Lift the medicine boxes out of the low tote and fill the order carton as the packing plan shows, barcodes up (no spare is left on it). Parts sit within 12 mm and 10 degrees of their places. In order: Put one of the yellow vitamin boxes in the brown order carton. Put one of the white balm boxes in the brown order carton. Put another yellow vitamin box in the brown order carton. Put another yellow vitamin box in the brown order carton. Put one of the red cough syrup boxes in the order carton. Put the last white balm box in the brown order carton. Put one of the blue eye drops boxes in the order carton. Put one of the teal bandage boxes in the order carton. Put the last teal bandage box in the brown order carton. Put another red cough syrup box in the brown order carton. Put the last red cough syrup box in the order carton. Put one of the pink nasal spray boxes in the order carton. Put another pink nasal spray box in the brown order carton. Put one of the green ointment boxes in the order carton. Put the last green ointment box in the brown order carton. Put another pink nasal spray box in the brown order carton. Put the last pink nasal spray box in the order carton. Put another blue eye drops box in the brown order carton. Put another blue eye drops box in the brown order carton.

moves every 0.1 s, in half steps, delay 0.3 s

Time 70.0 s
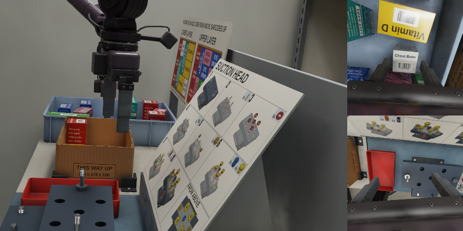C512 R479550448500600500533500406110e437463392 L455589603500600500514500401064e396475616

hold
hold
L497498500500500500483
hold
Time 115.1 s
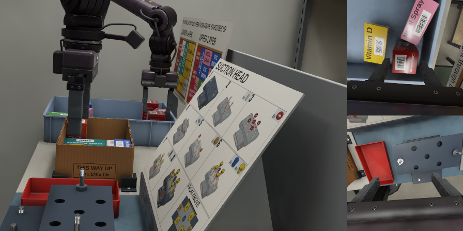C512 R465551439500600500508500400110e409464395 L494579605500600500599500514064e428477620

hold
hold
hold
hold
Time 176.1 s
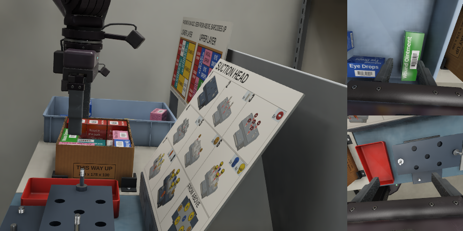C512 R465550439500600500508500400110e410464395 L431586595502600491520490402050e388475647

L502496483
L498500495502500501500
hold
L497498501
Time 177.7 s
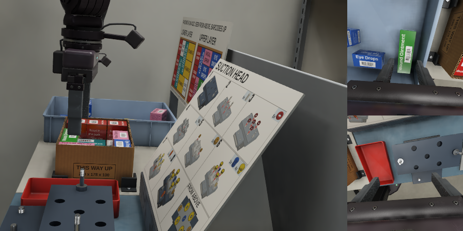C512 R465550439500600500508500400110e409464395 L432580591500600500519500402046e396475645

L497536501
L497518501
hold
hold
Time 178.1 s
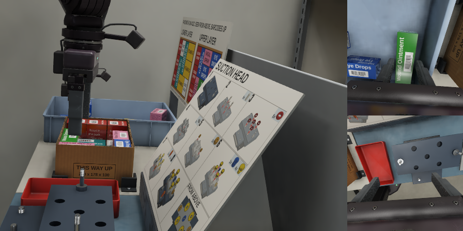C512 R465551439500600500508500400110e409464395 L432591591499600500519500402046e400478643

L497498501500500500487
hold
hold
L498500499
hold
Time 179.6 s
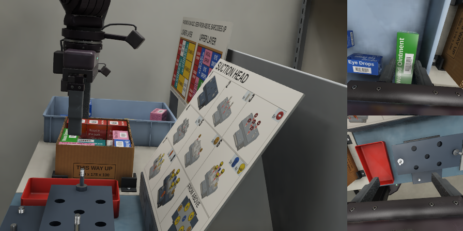C512 R465551439500600500508500400110e409464395 L432584591500600500519500402039e397476644

Re505500503 L510456469500472500500e530484488
L514476453500464500500
L516486443500462500500
L518494440498462499500
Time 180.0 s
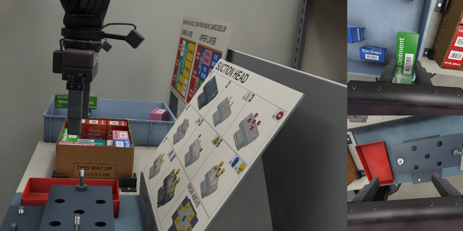C512 R465550439500600500508500400110e410463395 L432566590500600500524500403039e393470646

L517500442498462499500
L516500441498462499500
L516500441498462499500e564490451
L516502443500462500500e565478445
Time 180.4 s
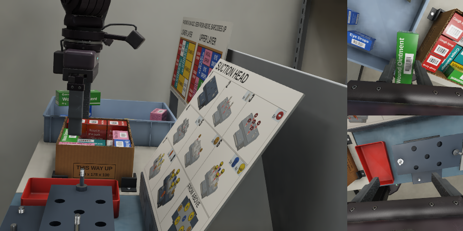C512 R465551439500600500508500400110e410464395 L436563578500600500551500414039e406469640

L519500443500462500500
L517500442498462499500
L517500442498462499500e545496449
L516500443498462499500e543488443
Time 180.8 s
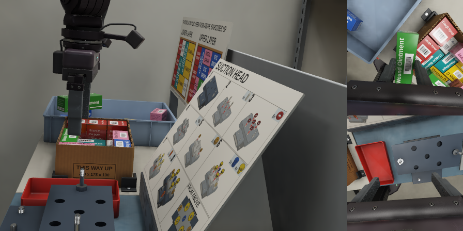C512 R465551439500600500508500400110e409464395 L440563565500600500573500432039e420467630

L516500443498462499500e539494443
L516500443500462500500
L519500443500462500500
Re505502503 L516502443500462500500e528508442
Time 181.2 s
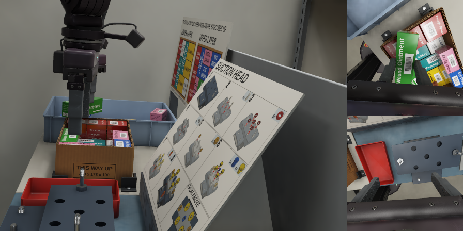C512 R465550439500600500508500400110e409463395 L445564551500600499590500457039e430466618

L516500445498464499500e525490439
L516498445499464497500e522496442
L515498447498464499500e517506446
L510500461498472499500
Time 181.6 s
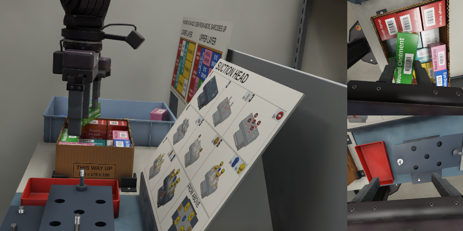C512 R465551439500600500508500400110e409463395 L449564537500600500599500489039e439467602

L509498473498482499500
L502500487500492500500
L498498499500498500500
L496498503
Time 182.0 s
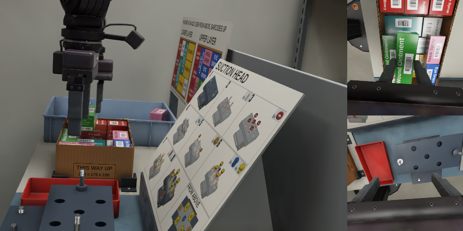C512 R465551439500600500508500400110e409464395 L453564527500600500599500511039e441468595

hold
hold
hold
hold
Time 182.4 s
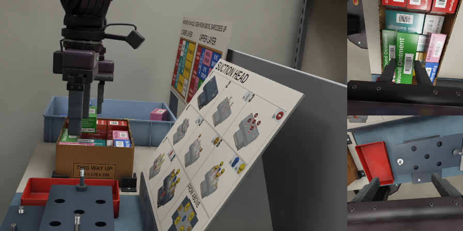C512 R465551439500600500508500400110e409464395 L453565525500600500599500515039e442468593

hold
L498500504
hold
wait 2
L497508501
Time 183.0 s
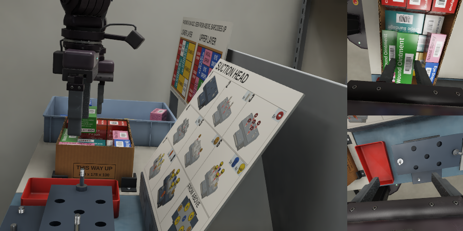C512 R465551439500600500508500400110e409464395 L453565525500600500599500514039e442468593

L499522502
L497544501
L498558499
L496550498
L496530498
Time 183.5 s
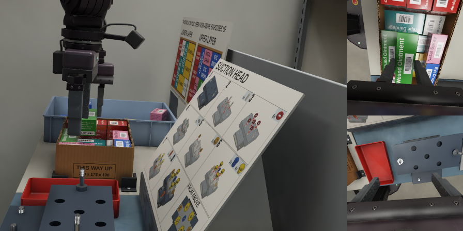C512 R465551439500600500508500400110e409464395 L453569525500600500599500514039e442472592

L496514500
hold
hold
hold
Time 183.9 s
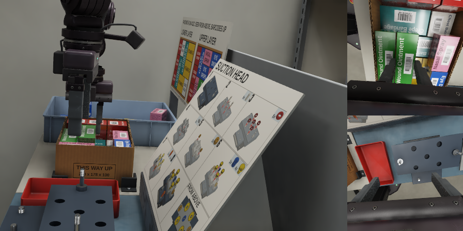C512 R465551439500600500508500400110e409464395 L453578524500600500599500514039e442476590

L497498501500500500515
L497498501500500500507
hold
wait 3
L498494504
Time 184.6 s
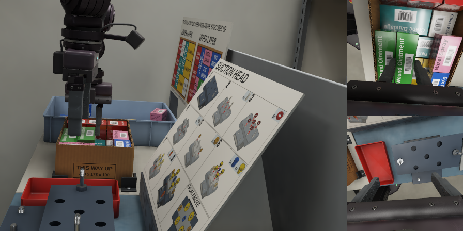C512 R465551439500600500508500400110e409464395 L453579524500600500599500514039e442477590

L498486504
L502474514500500500504
L511464537500504500500
L523466562500508500500e491464547
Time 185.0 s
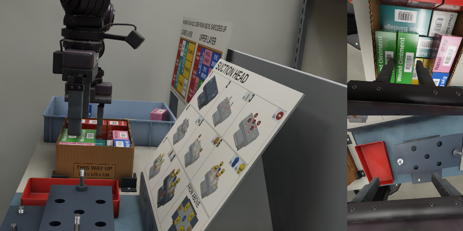C512 R465551439500600500508500400110e409464395 L453578525500600500599500514046e442476591

L532480585500508500500
L538492596500508500500
L538498596500510500500
L538498596500510500500
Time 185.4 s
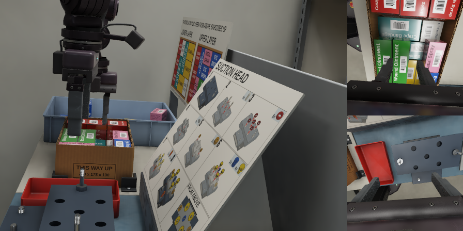C512 R465550439500600500508500400110e409464395 L457571534500600500599500511050e439470601

L538498596500510500500
L538498596502510501500e475486541
L537498598502508501500e477486533
L539498599501508498500e476488531
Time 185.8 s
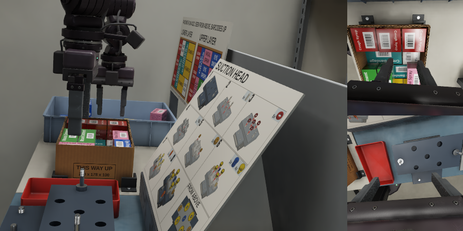C512 R465551439500600500508500400110e409464395 L465571553500600499600500504050e434468612

L538500596500510500500
L539496597500510500500
L537498598501508498500
L538500596501508498500
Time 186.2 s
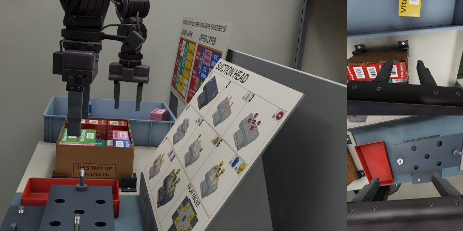C512 R465551439500600500508500400110e409464395 L474571574500600500600500497050e428465621

L538498596500510500500
L538500596500510500500
L538504596500510500500
L532514585503508499500e515532487
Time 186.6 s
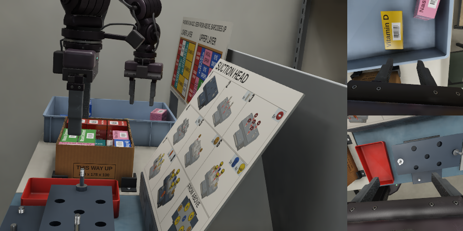C512 R465550439500600500508500400110e409464395 L483571596500600500599500490050e424465625

L523528562503506499500e518542482
L511532537500506500500e519536480
L504522515
L499508502501500498500
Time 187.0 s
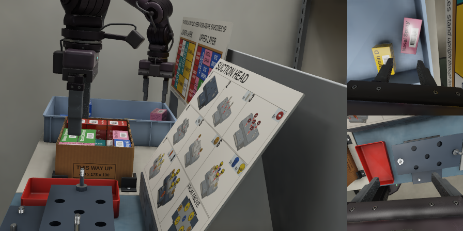C512 R465550439500600500508500400110e409464395 L492572616500600500598500483050e425468624

L496502498
hold
hold
hold
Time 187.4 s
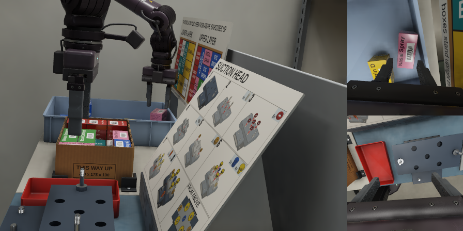C512 R465551439500600500508500400110e409464395 L494578621500600500598500480050e427473622

hold
hold
L496498498
hold
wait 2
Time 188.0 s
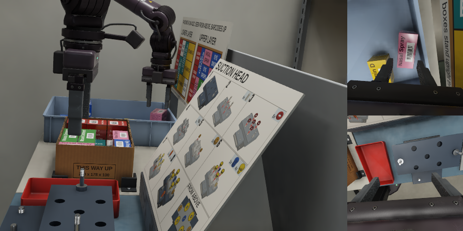C512 R465550439500600500508500400110e409464395 L494578621500600500598500480050e427473622

L498506499
L499514497
L498518499
L497518501
L497512501
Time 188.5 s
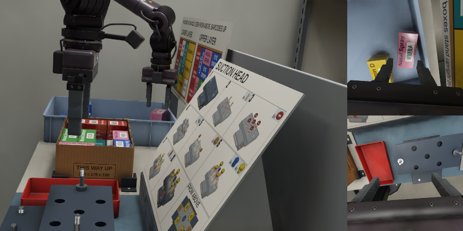C512 R465550439500600500508500400110e409464395 L494579621500600500598500480050e427474622

hold
hold
L496498500500500500483
hold
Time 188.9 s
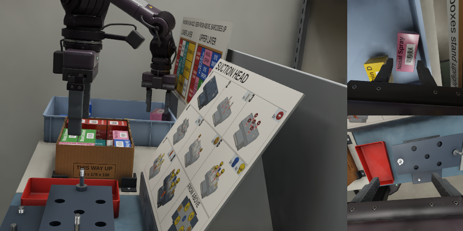C512 R465551439500600500508500400110e409464395 L494582621500600500598500480050e428476621

hold
hold
hold
hold
hold
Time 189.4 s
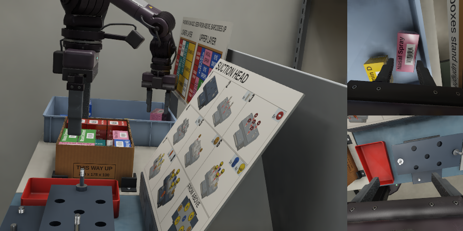C512 R465550439500600500508500400110e409464395 L494582621500600500598500480039e428476621

hold
L498480499
L498456499
L496434500
L493424496500502500500
L478432476500514500500
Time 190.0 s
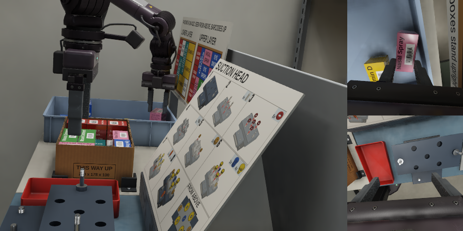C512 R465551439500600500508500400110e409464395 L494581621500600500598500480038e428475621

L464450451500526500500
L451474432500534500500e485474513
L443492421499538502500e489482508
L438500417499538502500e493492505
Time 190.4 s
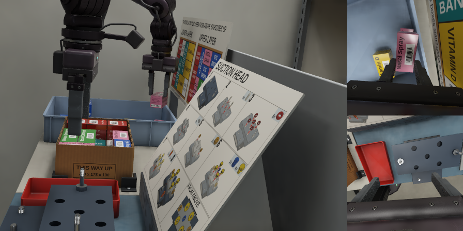C512 R465550439500600500508500400110e409464395 L493566619500600500597500476038e424466626

L439500415500538500500e497492501
L439502415500538500500
L439502415499536502500
L439502415499536502500
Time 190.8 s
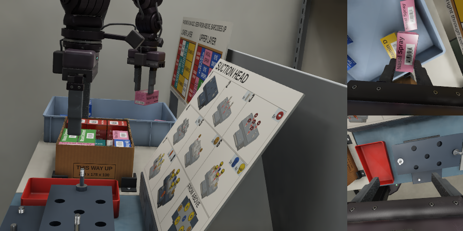C512 R465550439500600500508500400110e409464395 L481563602500600500586500450038e419462630

L439502415500538500500
L439502415500538500500
L439502415500538500500
L438502417498538499500e532496462
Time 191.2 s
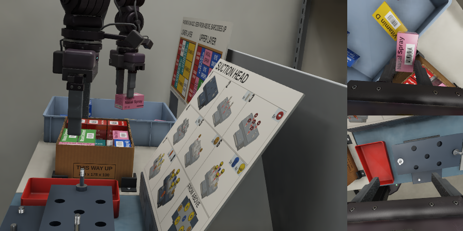C512 R465550439500600500508500400110e409464395 L468563583500600500568500427038e420461629

L438502417497538501500
L438500417499538502500
L443502421500534500500
L455502438500528500500
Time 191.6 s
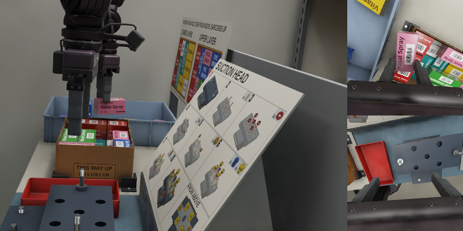C512 R465551439500600500508500400110e409464395 L454564564501600500544500410038e426460623

L467500457500520500500
L483500480
hold
L496498503
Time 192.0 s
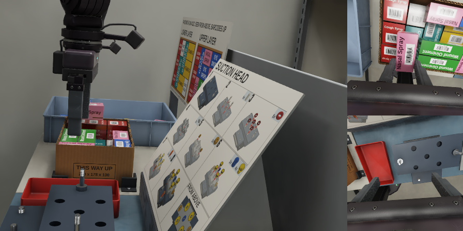C512 R465551439500600500508500400110e409464395 L442565547500600500519500402038e434461612

hold
L499500502500502500500
L497510501
L496522503500502500500
